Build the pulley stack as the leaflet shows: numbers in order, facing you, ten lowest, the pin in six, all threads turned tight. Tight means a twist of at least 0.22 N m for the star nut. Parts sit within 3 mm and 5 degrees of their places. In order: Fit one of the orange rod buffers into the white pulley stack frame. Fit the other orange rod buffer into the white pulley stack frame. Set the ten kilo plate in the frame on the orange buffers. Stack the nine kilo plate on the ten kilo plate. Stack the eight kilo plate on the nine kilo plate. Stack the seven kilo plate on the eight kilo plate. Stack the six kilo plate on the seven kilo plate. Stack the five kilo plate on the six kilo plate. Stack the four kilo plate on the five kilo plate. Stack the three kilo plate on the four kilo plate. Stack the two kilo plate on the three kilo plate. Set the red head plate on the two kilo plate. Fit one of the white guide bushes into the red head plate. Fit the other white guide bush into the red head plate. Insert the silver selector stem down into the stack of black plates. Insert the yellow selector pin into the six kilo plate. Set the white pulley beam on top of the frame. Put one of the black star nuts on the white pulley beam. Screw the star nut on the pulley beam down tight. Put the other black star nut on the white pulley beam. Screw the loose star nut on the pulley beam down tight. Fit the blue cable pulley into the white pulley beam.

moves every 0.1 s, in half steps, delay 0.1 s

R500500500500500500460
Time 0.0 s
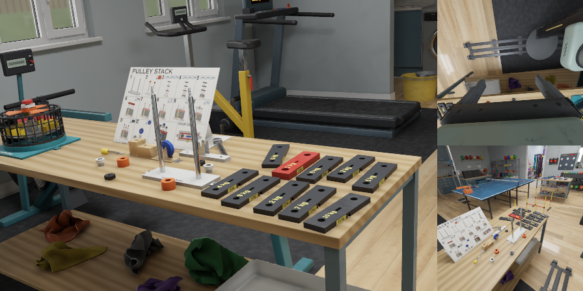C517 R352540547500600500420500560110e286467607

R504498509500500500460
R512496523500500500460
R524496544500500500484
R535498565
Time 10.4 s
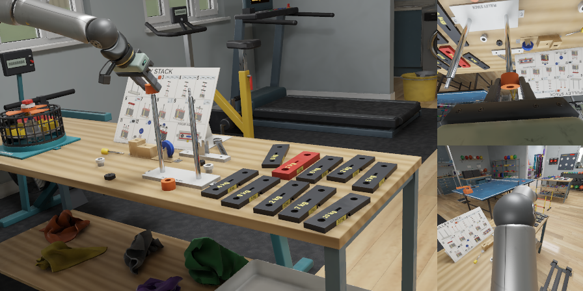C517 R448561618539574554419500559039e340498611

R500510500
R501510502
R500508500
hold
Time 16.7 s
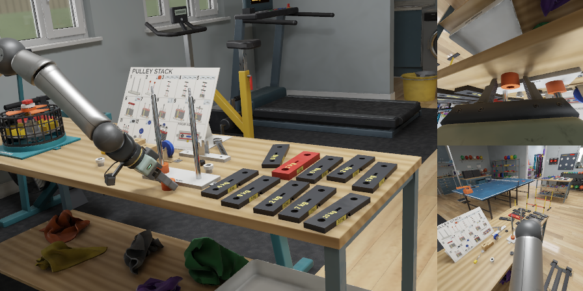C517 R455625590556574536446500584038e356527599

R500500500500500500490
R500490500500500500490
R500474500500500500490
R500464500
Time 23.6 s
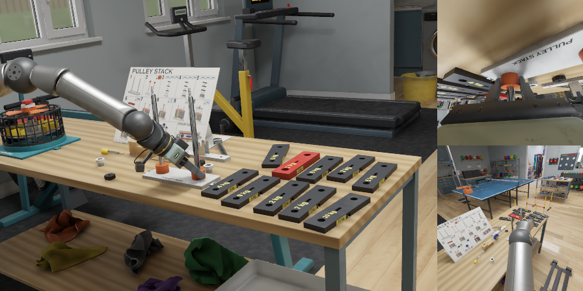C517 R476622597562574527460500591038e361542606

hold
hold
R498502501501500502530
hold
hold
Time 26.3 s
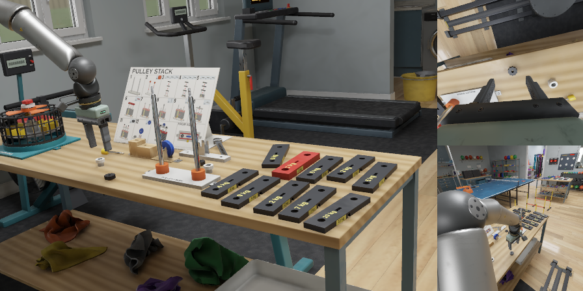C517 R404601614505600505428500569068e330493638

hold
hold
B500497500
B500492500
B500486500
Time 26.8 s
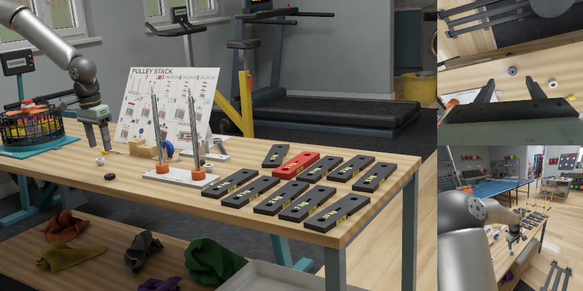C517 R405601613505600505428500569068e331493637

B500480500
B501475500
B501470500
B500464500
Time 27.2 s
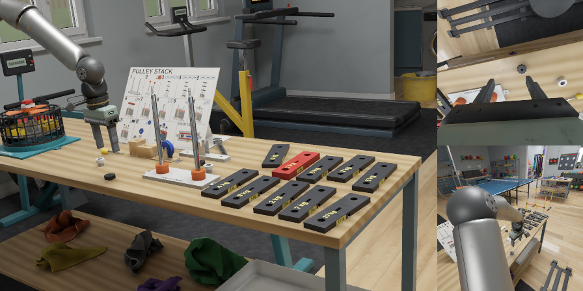C517 R412601608505600505428500569068e337493633

B500459500
B501455499
B501451499
B500447500
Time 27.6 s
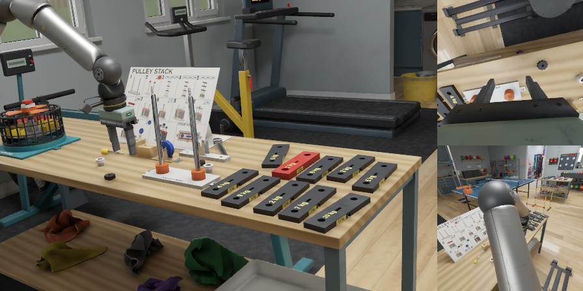C517 R429601595505600505428500569068e356493619

B501443500
B501439500
B501436500
B501434500
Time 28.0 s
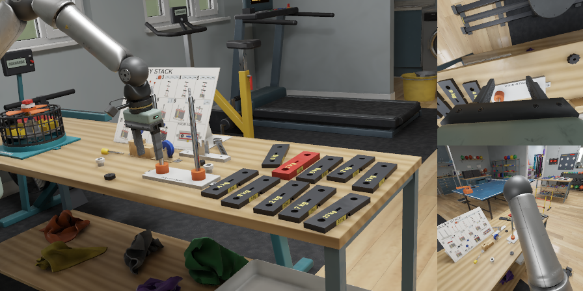C517 R448601582505600505428500569068e371493608

B501432500
B501430499
B501428499
B501427500
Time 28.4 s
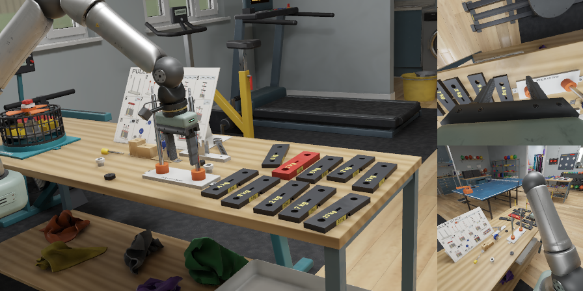C517 R475601561505600505428500569068e402493585

B501427500
B502427500
B501427500
B501428499
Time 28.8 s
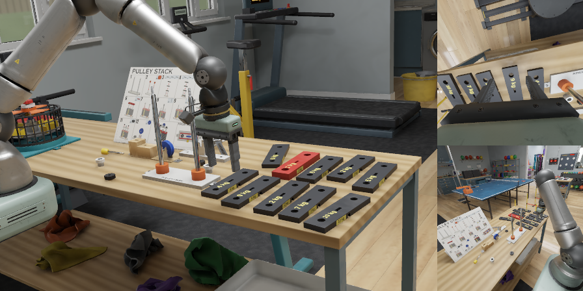C517 R502601542505600505428500569068e428493566

B502430499
B501431500
B501434500
B501436500
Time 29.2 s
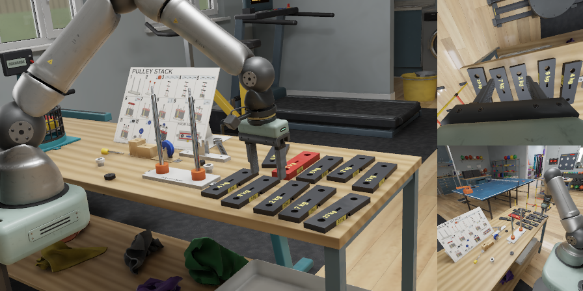C517 R523601526505600505428500569068e447493552

B501439500
B501442500
B501446499
B501450499
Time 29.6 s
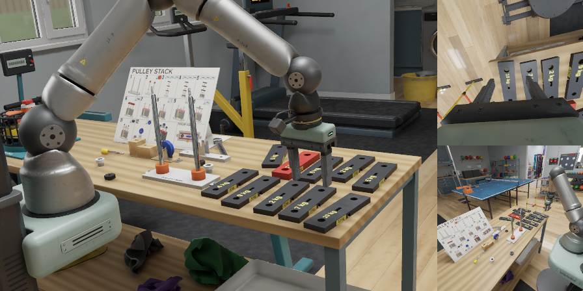C517 R547601508505600505428500569068e473493532

R500500500 B501454500
B501459500
B500464500
B500469500
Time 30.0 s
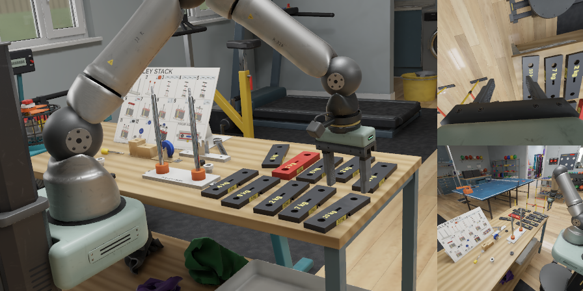C517 R561601498505600505428500569068e485493524

B501474500
B501480500
B500486500
B500491500
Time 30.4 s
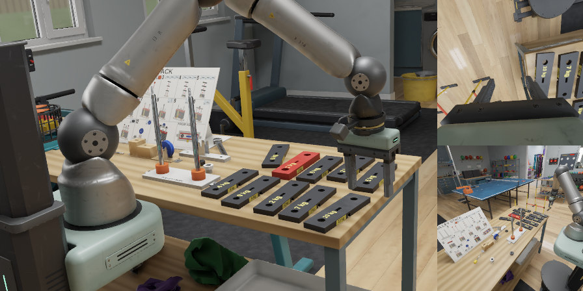C517 R569601492505600505428500569068e496493516

hold
hold
hold
hold
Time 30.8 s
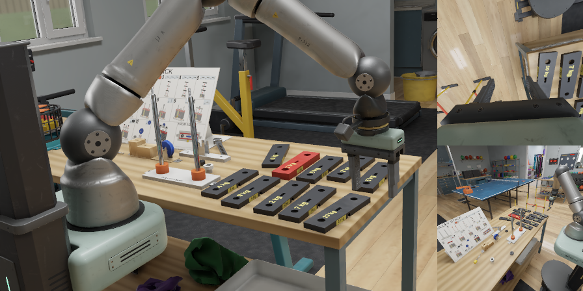C517 R570601491505600505428500569068e497493515

hold
R495502516
R489506537
R480514564
R476524581
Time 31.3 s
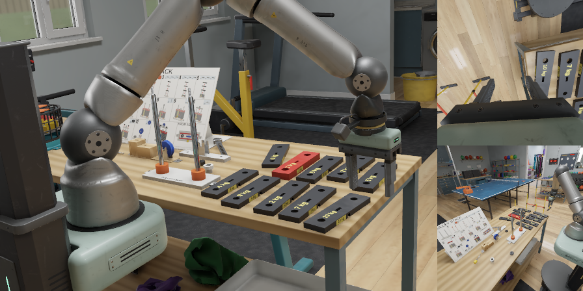C517 R569602495505600505428500569068e495492517

R471532593
R471536593
R473536581500498500500
R480532562
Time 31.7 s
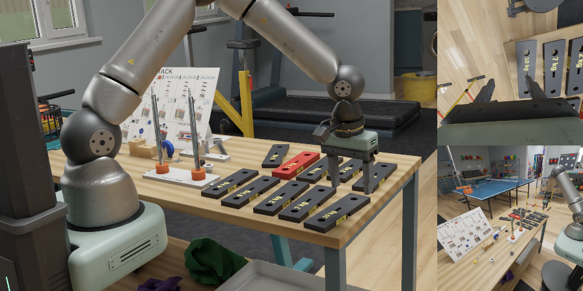C517 R563608514505600505428500570068e491493526

R488526539e497514526
R495518521
R497508508
R499502503
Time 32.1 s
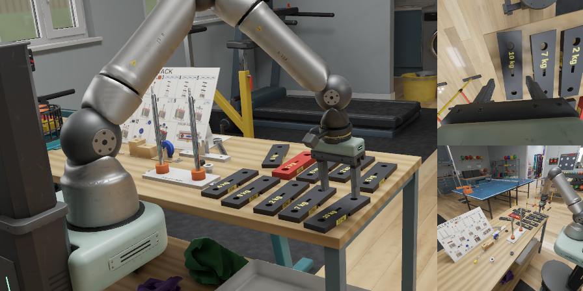C517 R560614524505600505428500569068e490495531

hold
hold
hold
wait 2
R497516499
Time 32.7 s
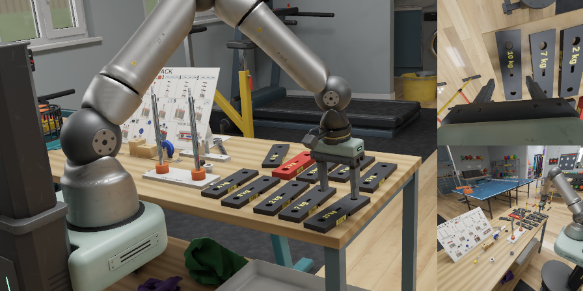C517 R560614524505600505428500569068e490495531

R496534502
R496546502
R496546502
R499538498
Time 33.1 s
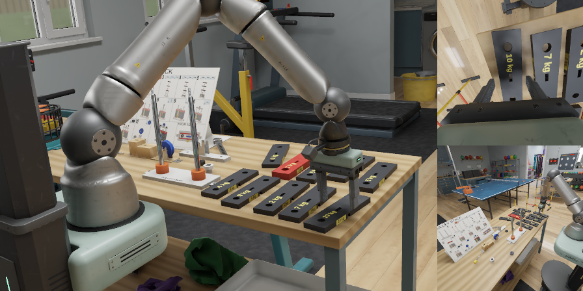C517 R559623524505600505428500569068e494499532

R500526500
R500514500
hold
hold
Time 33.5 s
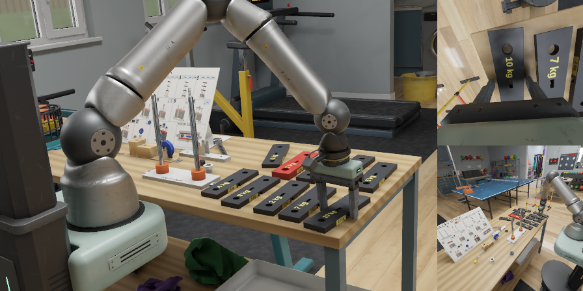C517 R559627524505600505428500569068e496501532

hold
R500498500500500500460
R500498500500500500460
R500500500500500500460
R500500500500500500490
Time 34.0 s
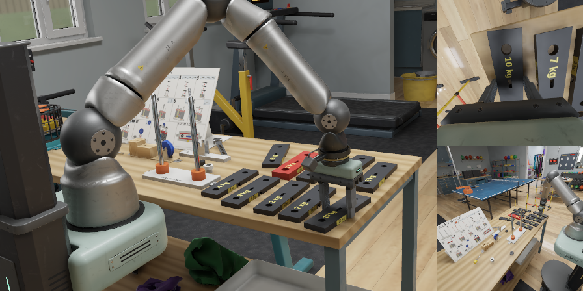C517 R559627524505600505427500569055e496501532

R500490500500500500490
R500474500500500500490
R502460499
R500456500
R500462500
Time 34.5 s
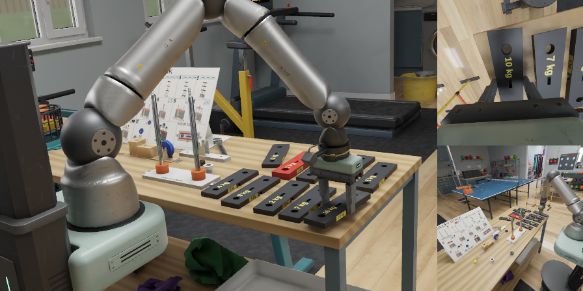C517 R559622524505600505427500569055e493498531

R500476500
hold
hold
hold
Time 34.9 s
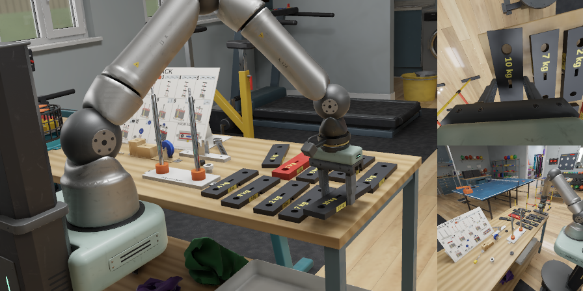C517 R559619524505600505427500569055e492497531

R500476500
R498454501e479482504
R496424504
R491406509
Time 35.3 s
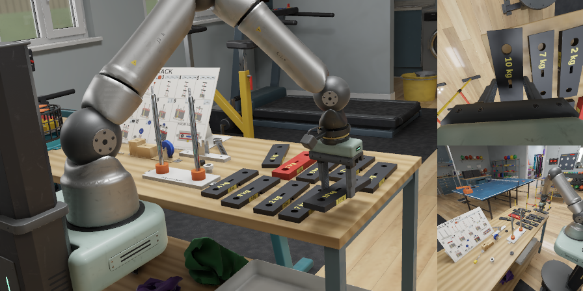C517 R559613524505600505427500569055e490495531

R484392513500500500500
R477388521501500502500
R470390529
R462394535503500501500
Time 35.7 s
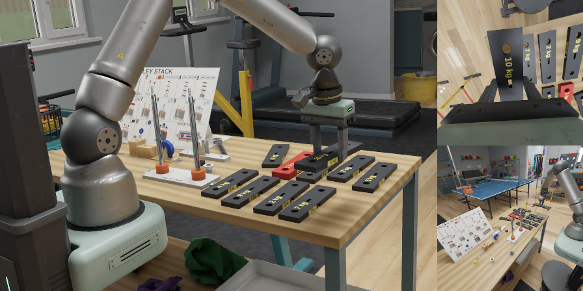C517 R555590528504600505428499569055e478485529

R454400541e429462480
R447406547502500504500e431466479
R440414555502502504500
R437420556502508504500
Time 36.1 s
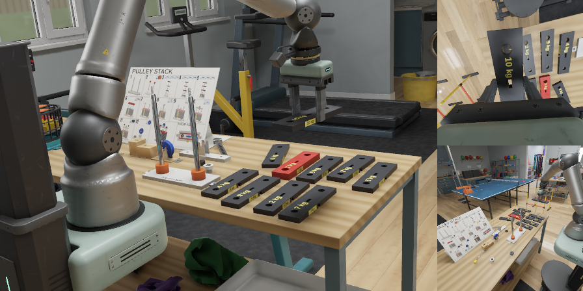C517 R543568539502600506429497570055e459474522

R430428562502516504500
R428434565501524502500
R423442570503532501500
R421450571504536503500
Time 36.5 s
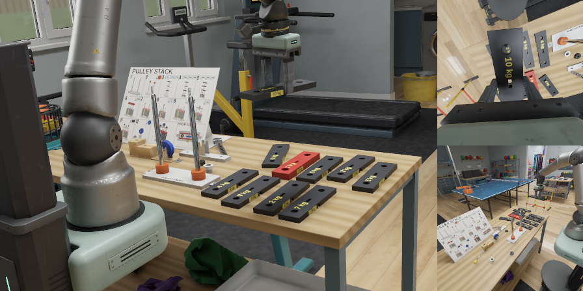C517 R529556551501600507439496579055e449470516

R421458571502538504500
R420462572501540502500
R417468575503540501500
R414474574504540503500
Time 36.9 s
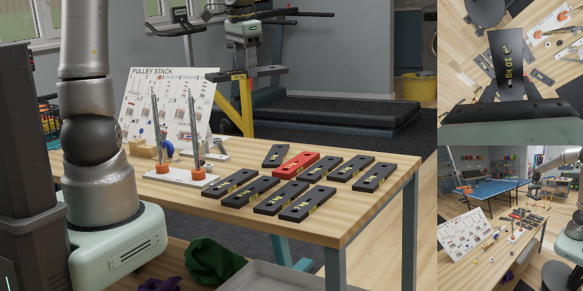C517 R509547569503600507470494595055e441467507

R416480573504540503500
R416484573503542501500
R416490573501544502500
R416496573501546502500
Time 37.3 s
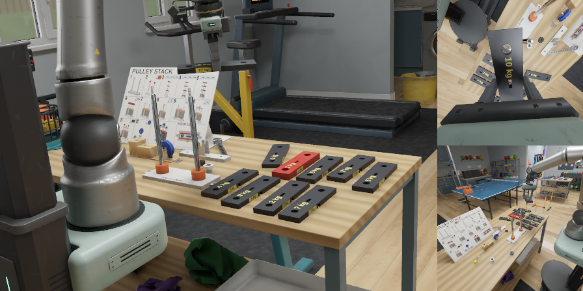C517 R490545585504600507502493600055e438467508

R416502573500548500500e470508542
R417506571500550500500
R419514565496552502500
R429522554490550503500
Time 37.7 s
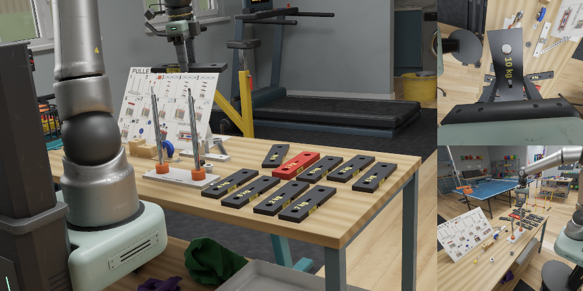C517 R472548600506600504540494592055e430469518

R439528539486540503500
R453530526482526504500
R472526512487514504500
R487518506
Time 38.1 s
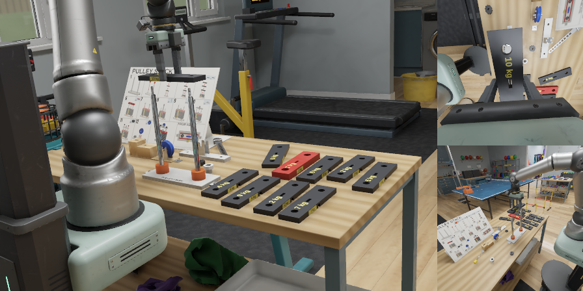C517 R462555607502600491559506581055e425475531

R496506500498500501500
hold
hold
hold
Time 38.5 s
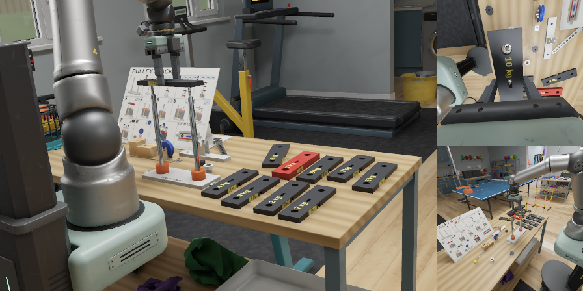C517 R461557607502600490559507581055e424475532

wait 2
R500496500
R500500500
R500504500
R501504497
R501502497
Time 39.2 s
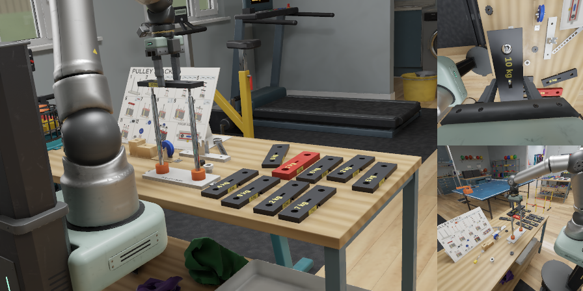C517 R461558607502600490559507581055e424475533

R500502500
R500504500
R500504500
R500504500
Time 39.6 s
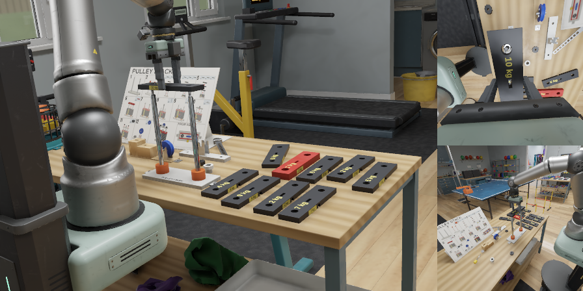C517 R461560607502600490559507581055e424476534

R500504500
R499504498
R499504498
R500504500
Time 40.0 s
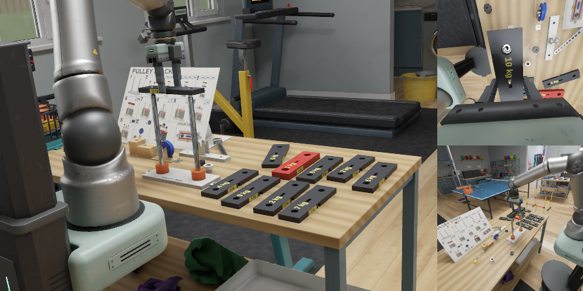C517 R461562607502600490559507581055e424476534

R500502500
R500502500
R500504500
R500502500
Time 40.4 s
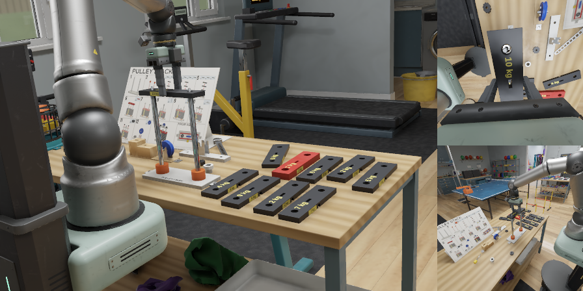C517 R461565607502600490559507581055e424477535

R500498500
R500496500
hold
hold
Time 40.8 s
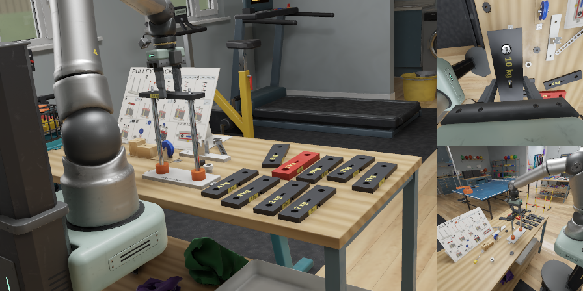C517 R461566607502600490559507580055e424477535

R500508500
R499526498
R499542498
R500550500
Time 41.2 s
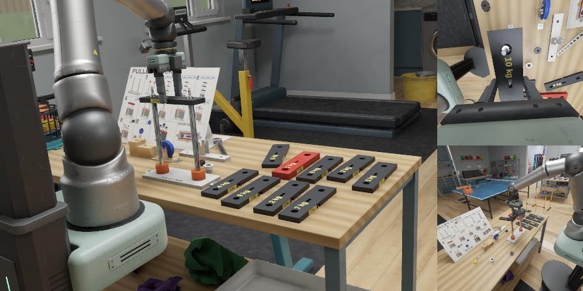C517 R461570607502600490559507580055e424477536

R500556500
R500560500
R499560498
R500558500
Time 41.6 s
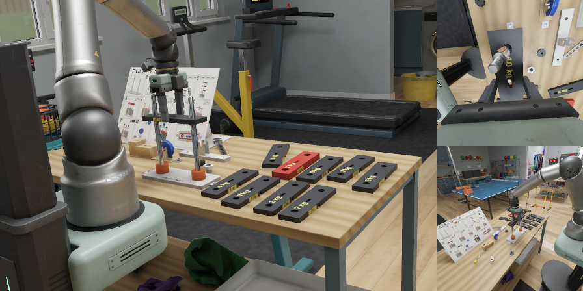C517 R461586607502600490559507580055e423482543

R500558500
R500558500
R500558500e496526531
R500558500e496528531
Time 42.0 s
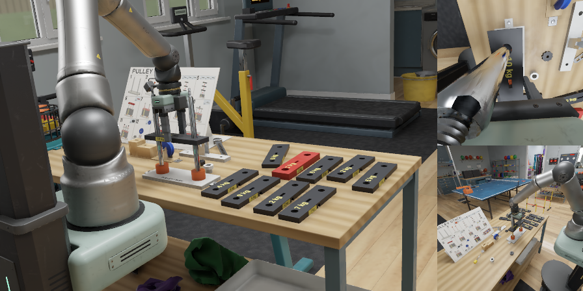C517 R461599607502600490559507580055e423486549

R500558500e500528531
R501554497e504526530
R500542500e503522523
R500528500
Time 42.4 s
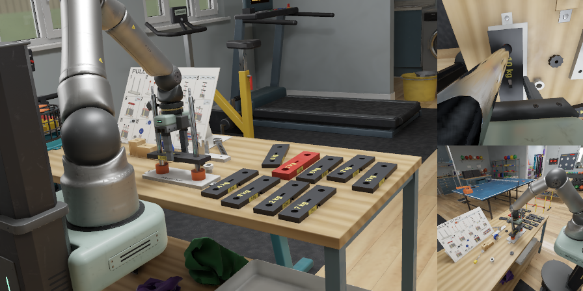C517 R461614607502600490559507580055e423493557

R500516500
R499510498
hold
R500496500
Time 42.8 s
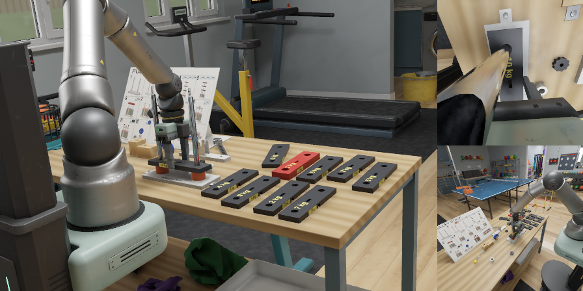C517 R461617607502600491559506580055e423495559

hold
hold
R500502500500500500513
hold
R499500498
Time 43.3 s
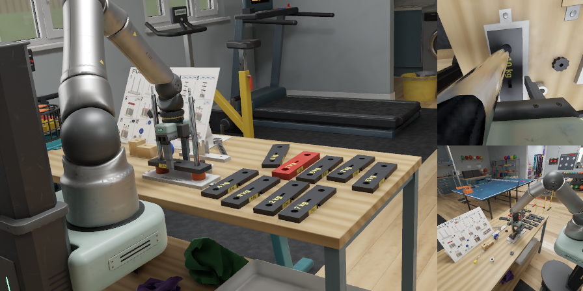C517 R461617607502600491559506580068e423495559

hold
hold
hold
R500482500
R501462502
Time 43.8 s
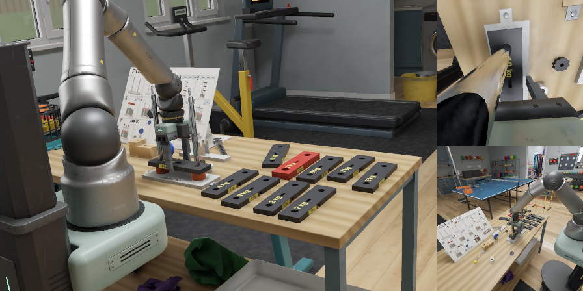C517 R461617606502600491559507581068e423494558

R501442502
R501430502
R501424502
R501424502
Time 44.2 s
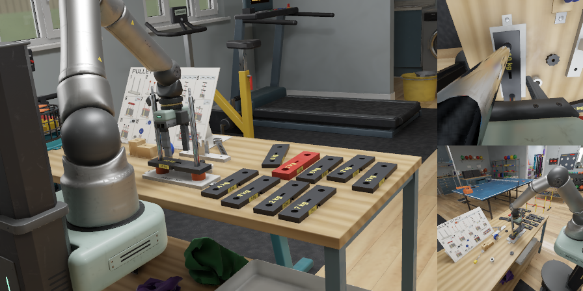C517 R461603607502600491559506581068e422488551

R503424501
R501422502
R501424502
R501426502
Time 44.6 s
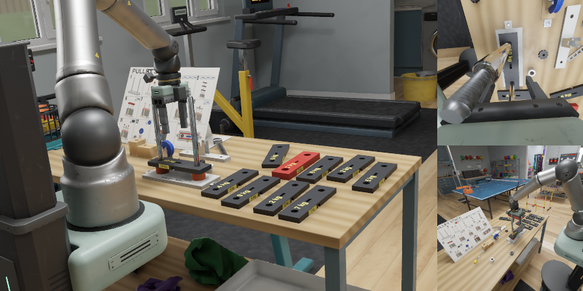C517 R461586607502600491559506581068e423482543

R503424501
R504424503
R502424504
R501424502
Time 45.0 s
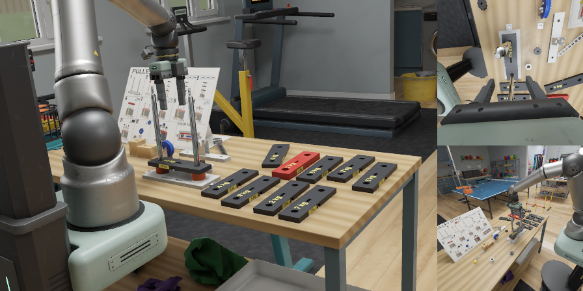C517 R462572608502600491559506581068e424478538

R501424502
R506426499500496500500
R527436487500478500500
R551450472502458499500
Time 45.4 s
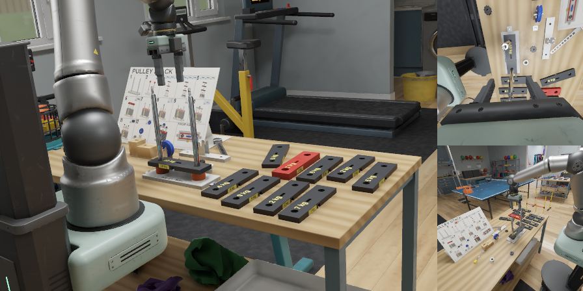C517 R462555608502600491558506581068e425475533

R566474462502446499500
R571498455502440499500
R578518450502436499500
R581532444502436499500
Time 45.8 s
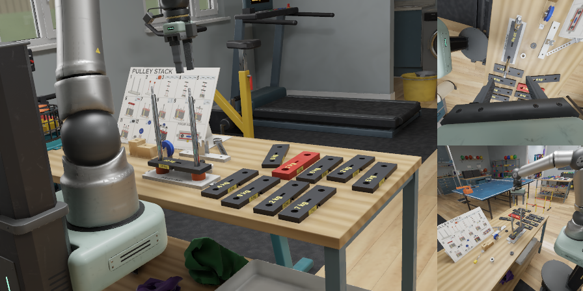C517 R476549600506600494524505597068e432472525

R582546441503438501500e522492478
R579560438503440501500
R571570437502442499500
R565580438502444499500
